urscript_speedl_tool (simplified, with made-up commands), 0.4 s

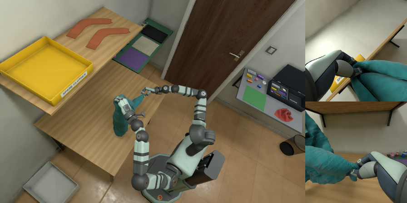R 152 1188 792, -61 60 -52, -73 -16 66, 0, tips 12 32 105, 18 41 105, 4 41 105, -10 39 102. L -24 893 553, -54 53 66, 33 85 -41, 0, tips 12 -31 105, 18 -42 106, 2 -41 106, -11 -38 102. Base. Camera 1429, 17 83 53, 98 -20 0

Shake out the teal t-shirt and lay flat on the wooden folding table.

right: speedl(in_tool([0.078, 0.039, -0.184, -0.17, -0.27, -0.17]), a=5)
right: rq_move(255)
right: set_thumb([0.000, 0.000, 0.000])
right: set_index([0.000, 0.000, 0.000])
right: set_middle([0.000, 0.000, 0.000])
right: set_ring([0.000, 0.000, 0.000])
left: speedl(in_tool([-0.065, 0.040, -0.002, -0.14, 0.00, 0.00]), a=5)
left: rq_move(255)
left: set_thumb([0.000, 0.000, 0.000])
left: set_index([0.000, 0.000, 0.000])
left: set_middle([0.000, 0.000, 0.000])
left: set_ring([0.000, 0.000, 0.000])
set_base([0.000, 0.000, 0.000])
